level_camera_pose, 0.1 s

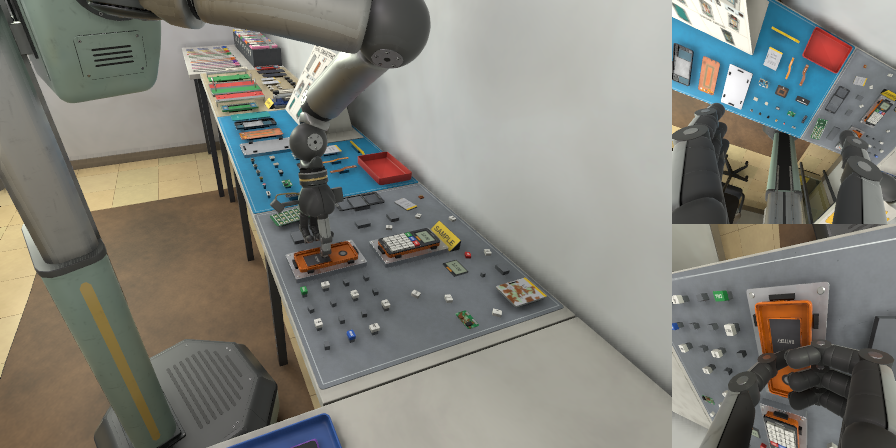R -26 526 674, 13 94 -32, -33 34 88, 0, tips 0 0 144, 23 11 108, 0 11 108, -23 11 108. L -59 127 1158, 0 100 0, 65 0 -76, 126, tips 0 76 145, 23 -74 147, 0 -74 147, -23 -74 147. Base. Camera 557, 0 56 83, 100 0 0
R494631419513594468467534588000t500500500i500500500m500500500r500500500 L485532540500600500565500424126t500500500i500500500m500500500r500500500 B500500500

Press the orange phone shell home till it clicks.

R493635419512594468467534588000t500499501 L485532539500600500565500424126
